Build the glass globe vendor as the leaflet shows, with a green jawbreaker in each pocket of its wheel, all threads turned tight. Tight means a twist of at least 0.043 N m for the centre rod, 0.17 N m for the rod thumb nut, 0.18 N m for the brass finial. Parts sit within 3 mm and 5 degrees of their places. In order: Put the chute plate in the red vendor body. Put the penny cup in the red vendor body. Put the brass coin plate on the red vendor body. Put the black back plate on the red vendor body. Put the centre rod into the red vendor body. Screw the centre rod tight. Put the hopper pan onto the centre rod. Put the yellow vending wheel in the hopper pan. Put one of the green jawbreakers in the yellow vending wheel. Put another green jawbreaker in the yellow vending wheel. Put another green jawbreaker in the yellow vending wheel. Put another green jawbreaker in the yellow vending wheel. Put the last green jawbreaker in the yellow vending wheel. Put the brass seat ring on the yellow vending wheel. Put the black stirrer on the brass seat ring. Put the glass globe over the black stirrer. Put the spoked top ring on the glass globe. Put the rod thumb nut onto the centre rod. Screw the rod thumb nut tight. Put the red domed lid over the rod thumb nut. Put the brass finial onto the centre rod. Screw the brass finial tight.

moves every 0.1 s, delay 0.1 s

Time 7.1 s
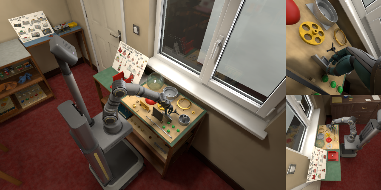C547 R549763438494597476579519558018t513524605i520554605m505555605e466674419

R500524500
R500517500
R500510500
hold
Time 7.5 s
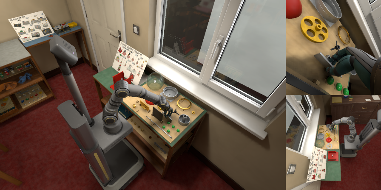C547 R549769438493597476579520558018t513524605i520554605m505555605e469675420

hold
hold
Rt500504500i500498500m500498500
R501500500t500506500i500495500m500496500
Rt500506500m500495500
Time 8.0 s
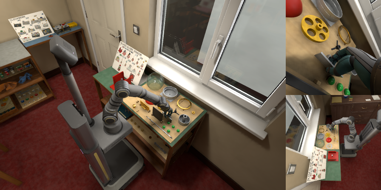C547 R549770438494597476579519558015t513526605i520554605m505554605e469675420

Rt500506500i500495500m500495500
Rt500506500i500495500m500495500
Rt500501499i500495500m500495500
Ri500495500m500495500
